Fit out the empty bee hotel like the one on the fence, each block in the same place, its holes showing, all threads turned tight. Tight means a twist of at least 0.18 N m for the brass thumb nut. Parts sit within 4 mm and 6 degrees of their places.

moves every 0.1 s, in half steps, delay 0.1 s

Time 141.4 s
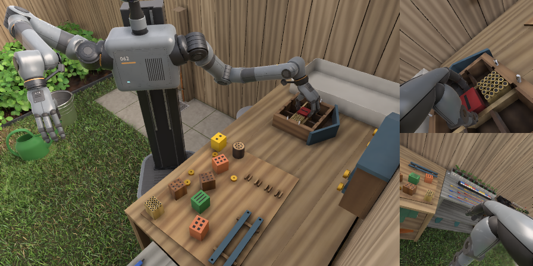C543 R368657432500600500537500407096t517487622i529606623m506607625r482607621e312604531 L611721516499600501427498568047t517487624i526423625m506423625r486457556e517698565

Lt500510500i501488500m500488500r500503506
Lt500507500i501491500m500491500r500503507
Lr500501505
Lr500500504
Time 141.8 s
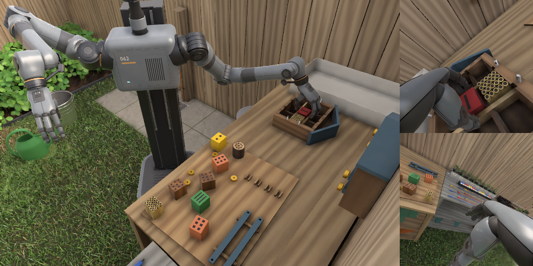C543 R368657431500600500537500407096t517487622i529606623m506607625r482607621e312604531 L611721516499600501427498568066t516495624i527412625m506413625r487460564e517698565

hold
Lt500499500r500500502
L500498500
L498490499
L496474498
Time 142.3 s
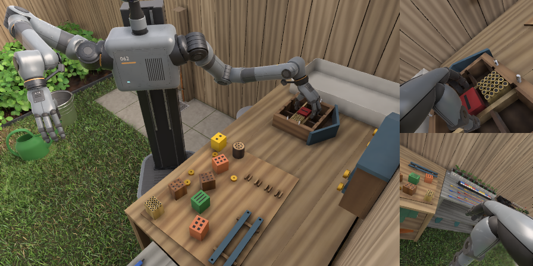C543 R368657431500600500537500407096t517487622i529606623m506607625r482607621e312604531 L611720516499600501427498568066t516495624i527412625m506412625r487460567e517698566

L489458494500506500500
L476446485500518500500
L459448470500528500500
L442462456500534500500
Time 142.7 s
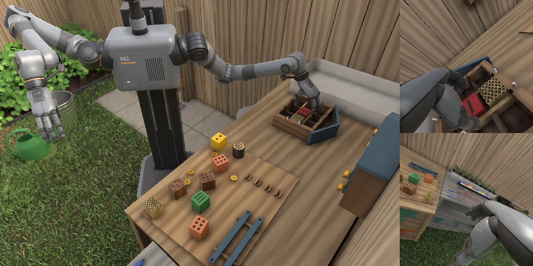C543 R368657432500600500537500407096t517487622i529606623m506607625r482607621e312604531 L608711514499600501433499575066t516495624i527412625m506412625r487460567e520695567

L429480447500536500500
L424492442500538500500e489510494
L422498441500538500500
L423500439499538502500
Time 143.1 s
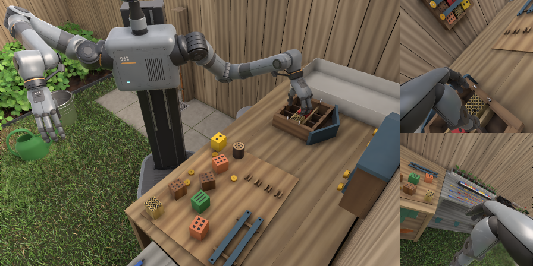C543 R368657432500600500537500407096t517487622i529606623m506607625r482607621e312604531 L593707502500600502456499590066t516495624i527412625m506412625r487460567e517697567

L422500441499538502500
L424500442499538502500
L424500442499538502500
L424500442499536502500
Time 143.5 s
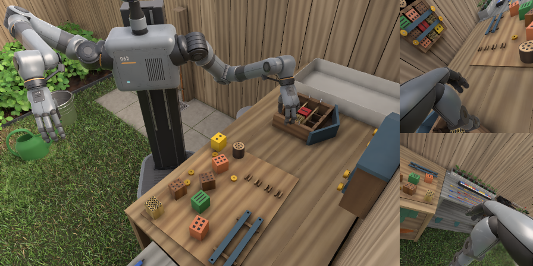C543 R368657432500600500537500407096t517487622i529606623m506607625r482607621e312604531 L576707488500600501483499599066t516495624i527412625m506412625r487460567e517698566

L424500442500536500500
L422500441500538500500
L424500442499538502500
L424500442499538502500
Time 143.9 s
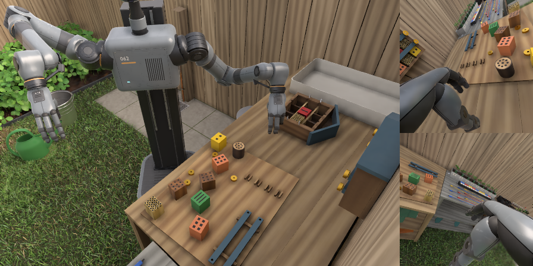C543 R368657432500600500537500407096t517487622i529606623m506607625r482607621e312604531 L560707475501600501511498599066t516495624i527412625m506412625r487460567e520698562

L424498442499536502500
L424498442500536500500
L424500442500538500500e521504455
L424500442499538502500
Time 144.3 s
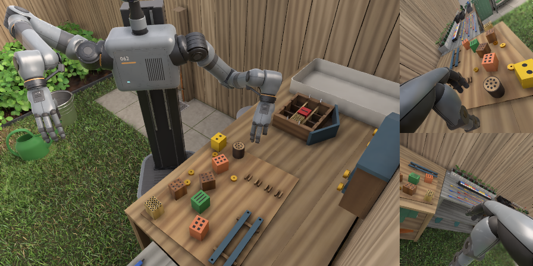C543 R368657432500600500537500407096t517487622i529606623m506607625r482607621e312604531 L543707462501600501539498592066t516495624i527412625m506412625r487460567e526698553

L426500443499536502500
L425500440497536501500
L425500440497536501500
L426498443500538500500
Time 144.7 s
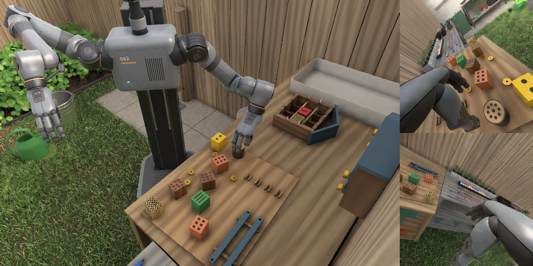C543 R368657431500600500537500407096t517487622i529606623m506607625r482607621e312604531 L529707450501600501560499580066t516495624i527412625m506412625r487460567e530698544

L426498443500538500500
L427500441499536502500
L424500442499536502500e499496416
L424500442499538502500e492494412
